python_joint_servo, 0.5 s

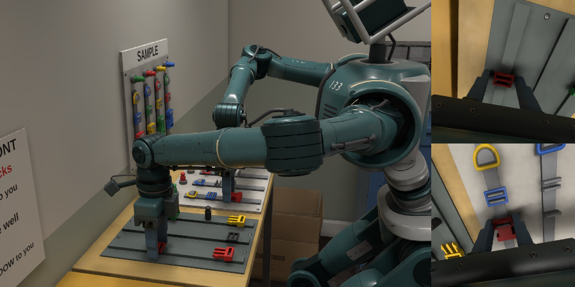R joints 104 -9 -108 86 -74 73 -91, 367 121 21, 0 -1 -100, 1 -100 1, 33. L joints 110 63 -121 95 -82 76 -152, 465 379 15, 0 0 -100, 1 -100 0, 47. Torso joints 280. Base. Camera 170 1119 503, 21 -92 -32, -98 -22 -1
right.servo_j([1.807, -0.149, -1.878, 1.494, -1.295, 1.267, -1.586])
right.gripper.move(0.033)
left.servo_j([1.917, 1.107, -2.120, 1.656, -1.433, 1.323, -2.644])
left.gripper.move(0.047)
torso.move(0.280)
base.move(0.000, 0.000, 0.000)

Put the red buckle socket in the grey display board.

right.servo_j([1.804, -0.149, -1.881, 1.496, -1.298, 1.262, -1.584])
right.gripper.move(0.046)
left.servo_j([1.916, 1.108, -2.119, 1.657, -1.434, 1.323, -2.643])
left.gripper.move(0.021)
